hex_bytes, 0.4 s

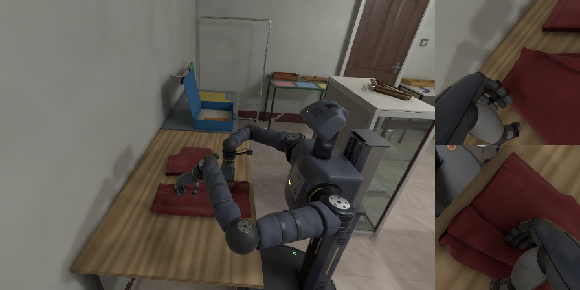R 97 785 989, 2 89 46, -4 46 -89, 68, tips 15 6 124, 21 88 125, 4 88 125, -12 89 121, -28 90 109. L -101 700 789, 0 100 0, 90 0 -43, 32, tips 15 -24 124, 21 -70 125, 4 -70 125, -12 -71 121, -27 -72 109. Base. Camera 1607, 2 50 87, 100 -4 0

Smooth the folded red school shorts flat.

7F675C85B7E27E880A4C3800800800800800800800800800800800800800800800800800800800800800AC2800800800800800800800800800800800800800800800800800800
